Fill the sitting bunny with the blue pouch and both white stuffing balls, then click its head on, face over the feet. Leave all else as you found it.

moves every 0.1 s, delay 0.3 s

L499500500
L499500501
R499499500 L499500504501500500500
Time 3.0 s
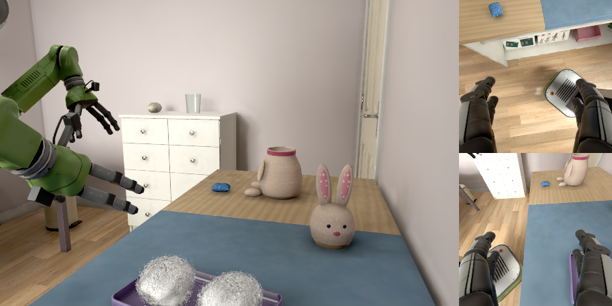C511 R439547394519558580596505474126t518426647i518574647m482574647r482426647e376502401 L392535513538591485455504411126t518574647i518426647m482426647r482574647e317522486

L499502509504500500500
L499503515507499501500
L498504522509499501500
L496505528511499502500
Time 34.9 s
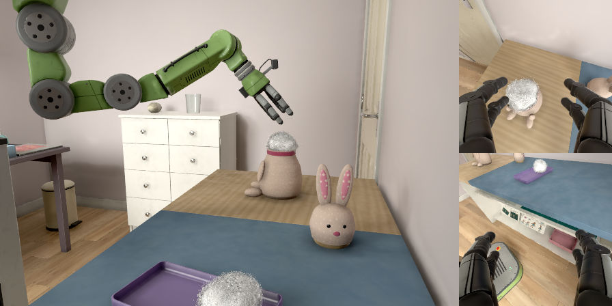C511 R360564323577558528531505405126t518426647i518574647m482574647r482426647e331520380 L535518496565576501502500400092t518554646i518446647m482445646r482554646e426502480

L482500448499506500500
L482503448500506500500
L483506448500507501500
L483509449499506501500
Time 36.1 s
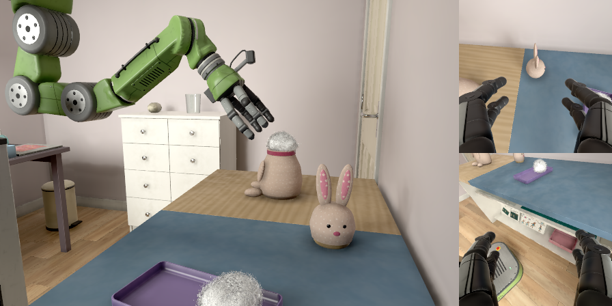C511 R360564323577558528531505405126t518426647i518574647m482574647r482426647e331520380 L514522430564576485477500403095t518556646i518444647m482445646r482556646e409509462

L485521453499506500500
L485522454499506500500
L486525454499506500500
L487526455499506499500
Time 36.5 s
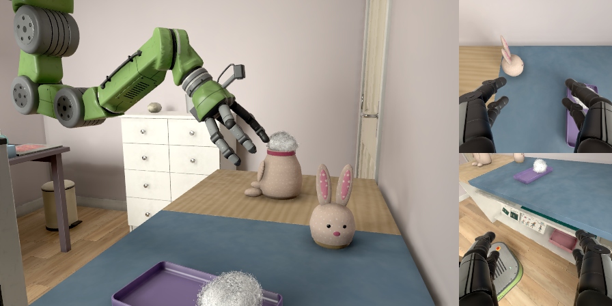C511 R360565323577558528531505405126t518426647i518574647m482574647r482426647e331520380 L507530408563575479468500405095t518556646i518444647m482445646r482556646e407512457

L487528456500506499500
L488530458499506500500
L490532461499506500500
L492532464499506499500
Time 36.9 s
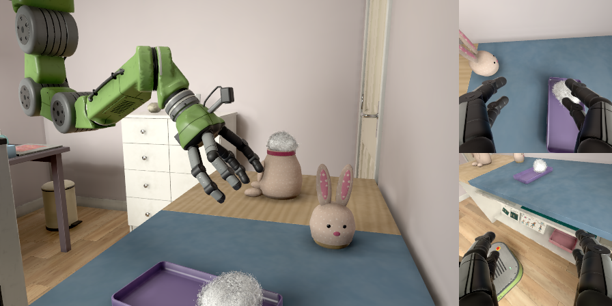C511 R360565323577558528531505405126t518426647i518574647m482574647r482426647e331520380 L502541387561575474460500408095t518556646i518444647m482445646r482556646e407515452

L494529471499505499500
L496523480499504500500
L498513491
hold
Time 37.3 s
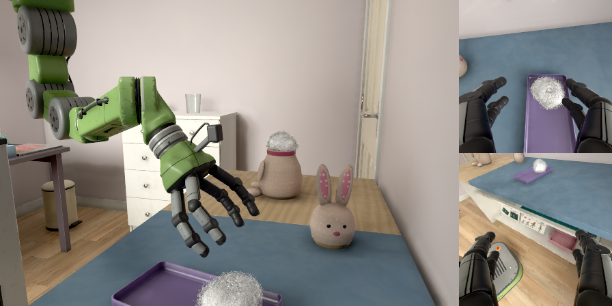C511 R360565323577558528531505405126t518426647i518574647m482574647r482426647e331520380 L497555369559575469452500412095t518556646i518444647m482445646r482556646e408518445

hold
hold
hold
hold
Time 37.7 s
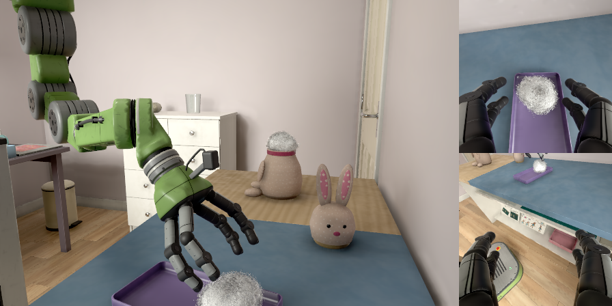C511 R360565323577558528531505405126t518426647i518574647m482574647r482426647e331520380 L496562363557575466450500414095t518556646i518444647m482445646r482556646e409519442

L501500501
L501500502
hold
hold
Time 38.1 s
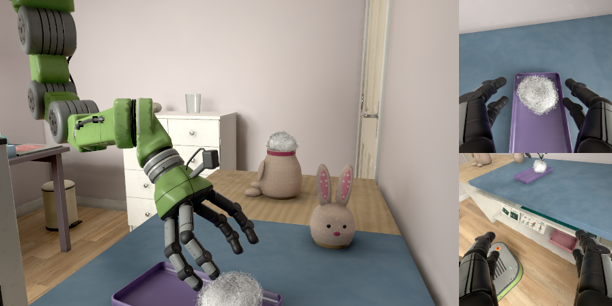C511 R360565323577558528531505405126t518426647i518574647m482574647r482426647e331520380 L496561364557575466449500414095t518556646i518444647m482445646r482556646e409519443

hold
L500503499
L501508498t500496500i500503500m500503500r500497500
L502515496t500494500i500505500m500506500r500495500
L503520495t500492500i500507500m500508500r500492500
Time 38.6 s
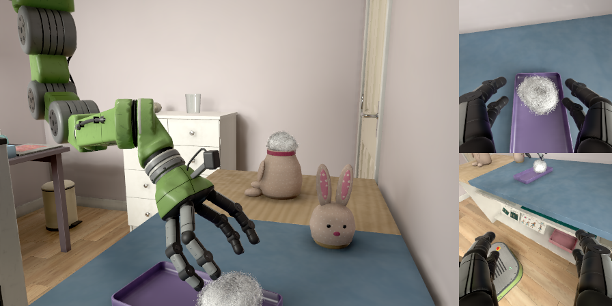C511 R360565323577558528531505405126t518426647i518574647m482574647r482426647e331520380 L497562364557575466449500414095t518556646i518444647m482445646r482556646e409519443

L504521495t500490500i500511500m500511500r500489500
L504520496i500512500m500513500r500488500
L503514498t500495500i500512500m500512500r500488500
L501508499t500496500i500512500m500512500r500488500
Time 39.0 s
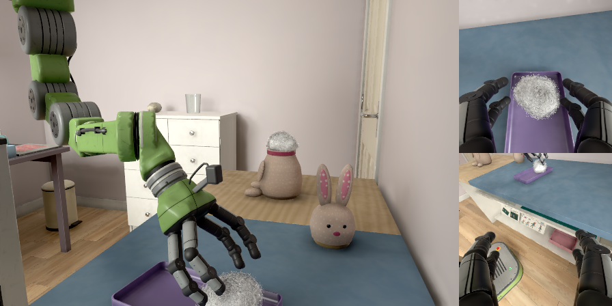C511 R360565323577558528531505405126t518426647i518574647m482574647r482426647e331520380 L498568362557575466450500414085t518550646i518449647m482450646r482551646e411520441

L500504501t500495500i500512500m500512500r500488500
Lt500491500i500512500m500512500r500488500
L500499501t500488500i500512500m500512500r500488500
Lt500488500i500512500m500512500r500488500
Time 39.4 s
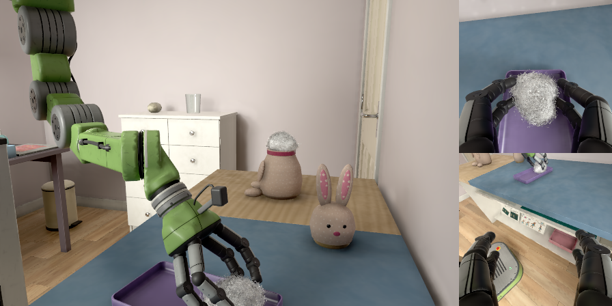C511 R360565323577558528531505405126t518426647i518574647m482574647r482426647e331520380 L499574360557575466449500414062t518542646i518463647m482464646r482537646e412521439

Lt500488500i500512500m500512500r500488500
Lt500488500i500505500m500506500r500492500
Lt500489500i500506500m500506500r500494500
Lt500495500m500505499r500494499
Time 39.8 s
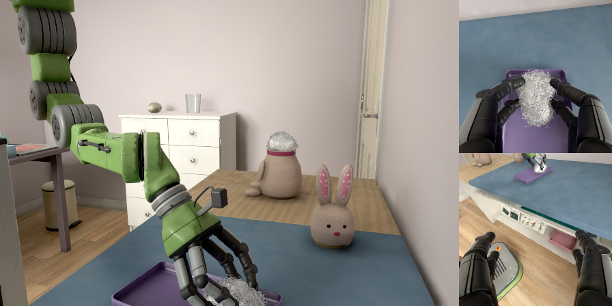C511 R360565323577558528531505405126t518426647i518574647m482574647r482426647e331520380 L499575360557575466449500414036t518529647i518477647m482476647r482525647e412521439

Lt500496499i500507498m500508498r500492498
Lt500485493i500523489m500525489r500475489
Lt500476488i500534480m500536480r500464480
L499499501t500482491i500525486m500529484r500471484
